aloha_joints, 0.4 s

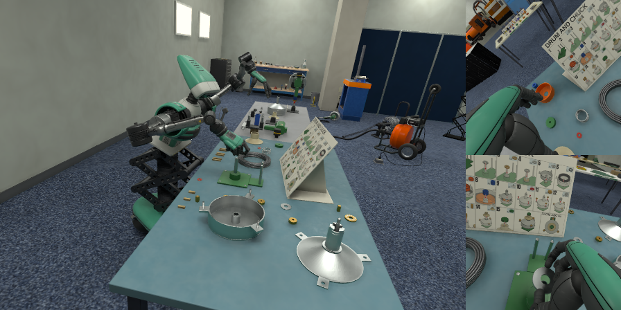R joints 127 94 -86 112 97 -65 36, 544 -366 131, 7 41 -91, 99 -16 0, 23, tips 17 20 107, 17 72 108, 6 45 63, -10 43 56, -22 42 51. L joints 154 35 -82 93 95 -101 59, 517 88 339, 0 0 -100, -100 0 0, 96, tips 15 12 123, 21 -106 124, 4 -106 125, -13 -107 122, -28 -104 102. Torso joints 80. Base. Camera 837 -1521 598, -25 90 -37, 95 30 8
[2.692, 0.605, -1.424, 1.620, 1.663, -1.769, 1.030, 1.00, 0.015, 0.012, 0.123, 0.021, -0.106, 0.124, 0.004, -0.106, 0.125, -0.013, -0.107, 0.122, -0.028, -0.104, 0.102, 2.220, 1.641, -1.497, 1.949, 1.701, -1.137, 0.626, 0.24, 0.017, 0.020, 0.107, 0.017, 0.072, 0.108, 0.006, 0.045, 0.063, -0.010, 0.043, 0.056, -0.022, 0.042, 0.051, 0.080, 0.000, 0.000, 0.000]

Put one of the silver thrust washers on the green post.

[2.692, 0.605, -1.424, 1.620, 1.663, -1.769, 1.031, 1.00, 0.015, 0.012, 0.123, 0.021, -0.106, 0.124, 0.004, -0.106, 0.125, -0.013, -0.107, 0.122, -0.028, -0.104, 0.102, 2.211, 1.642, -1.501, 1.955, 1.695, -1.126, 0.629, 0.09, 0.017, 0.024, 0.105, 0.017, 0.067, 0.106, 0.006, 0.045, 0.063, -0.010, 0.043, 0.056, -0.021, 0.041, 0.052, 0.080, 0.000, 0.000, 0.000]
